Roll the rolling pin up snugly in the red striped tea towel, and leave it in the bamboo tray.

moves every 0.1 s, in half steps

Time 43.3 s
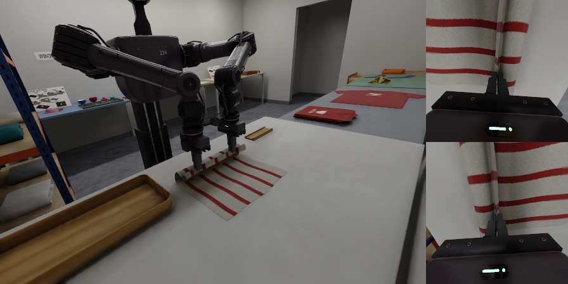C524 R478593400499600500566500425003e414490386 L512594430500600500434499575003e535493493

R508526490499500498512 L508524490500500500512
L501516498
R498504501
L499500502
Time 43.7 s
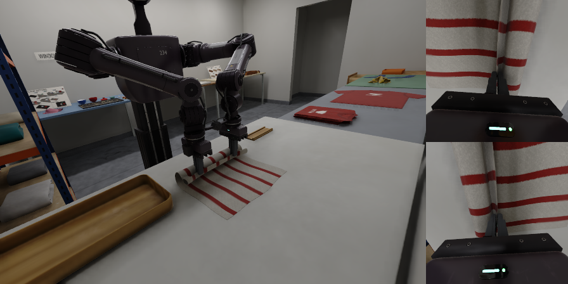C524 R479597398500600500566500425004e415492386 L513597428499600500434499575006e534495491

hold
hold
R500498500500502500503 L500496500499500498503
R505486495 L505484495
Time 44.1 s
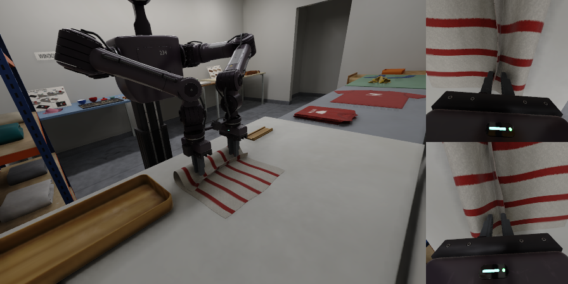C524 R479597398500600500565500424018e415493386 L513597428500600500434500575018e534495491

R508470492500500500506 L508470492498500501506
R502452499 L500454500
R486444516500500500510 L486446516500500500510e503470510
R462458543 L462458543e507472519
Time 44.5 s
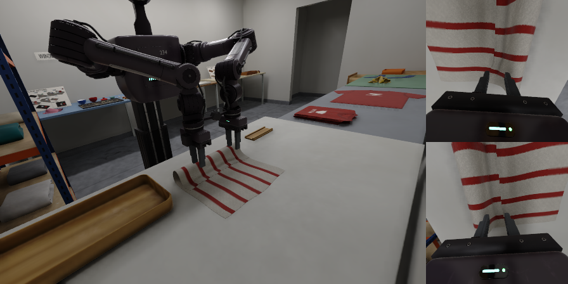C524 R479587399500600500566500424034e413488386 L512587429500600500434500575034e535490493

R441482567 L441482567
R432506580 L432506580
R435520575 L435518577
R458518546 L461516547
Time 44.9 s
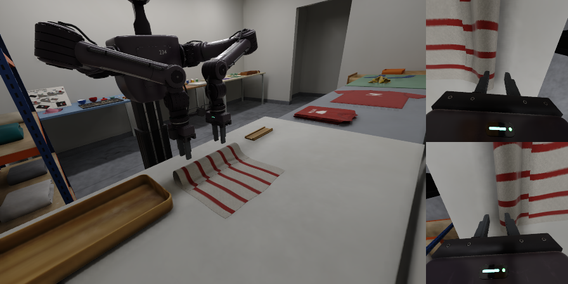C524 R465588415500600500566500425034e406489383 L499588445500600500434500575034e538490500

R486506516 L488506516
hold
hold
hold
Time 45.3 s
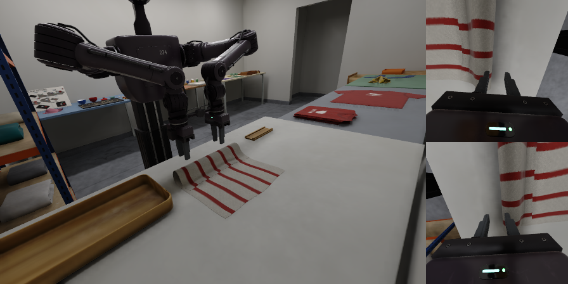C524 R464589415500600500565500424034e405489383 L498589445500600500434500575034e538491500

hold
hold
R499498502 L498498501
hold
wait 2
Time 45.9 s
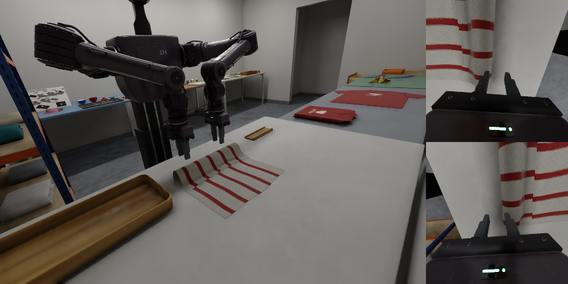C524 R464589416500600500566500424034e406489383 L498589445500600500434500575034e538491500

R498520501 L499520502
R501538498 L501538498
R514526482 L514526482
R529502468500498500500 L529504468e492496484
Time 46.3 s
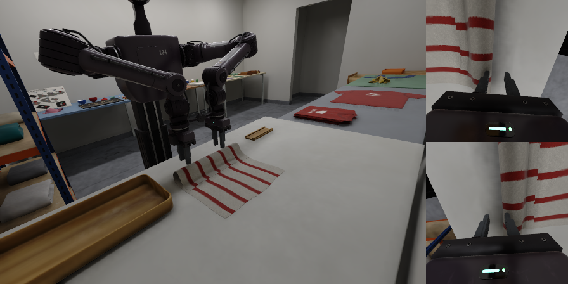C524 R466593414500600500566500424033e407492383 L500593443500600500434500575033e538493498

R533498460 L534500462
R535502460 L534502462
R535504460 L534504462
R534504462 L534506462
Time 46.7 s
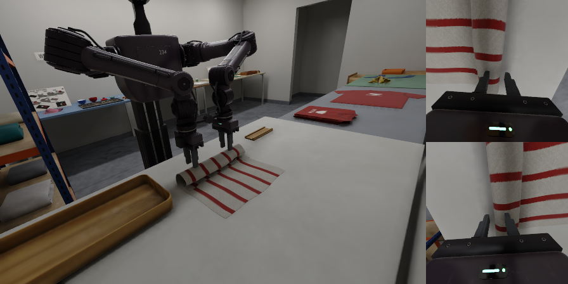C524 R473593405500600500566500425033e410492384 L507593435500600499434501575034e536492495

R532506463e525498510 L532506463
R532504463 L532502463
R534496462 L534496462
R534494462 L534494462
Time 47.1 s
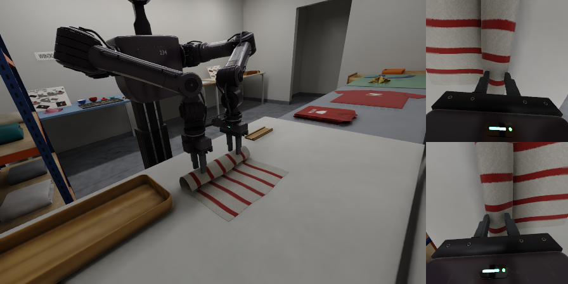C524 R481593397500600500566500425034e415492386 L515594426500600500434500575034e534493491

R534496462 L534496462
R533498460 L533498460e479500468
R535504460 L533504460e474502463
R534504462 L534506462
